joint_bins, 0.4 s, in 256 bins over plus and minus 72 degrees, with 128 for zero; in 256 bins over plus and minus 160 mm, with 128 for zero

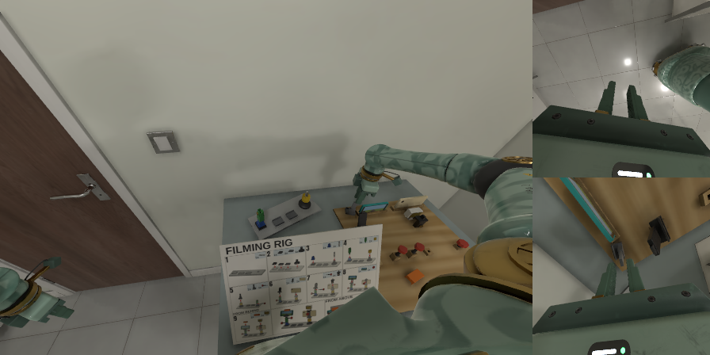R joints 60 74 -82 71 111 -77 147, 390 -579 976, 0 -1 -100, -79 62 0, 20. L joints 38 49 -47 66 87 -89 -6, 457 447 899, 1 -1 -100, -64 -77 0, 22. Torso joints 482. Base. Camera 104 -35 1526, 68 -31 -67, -41 -91 0

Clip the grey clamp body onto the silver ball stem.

126 126 128 124 128 131 123 46 128 128 128 128 128 128 128 50 128 128 128 128
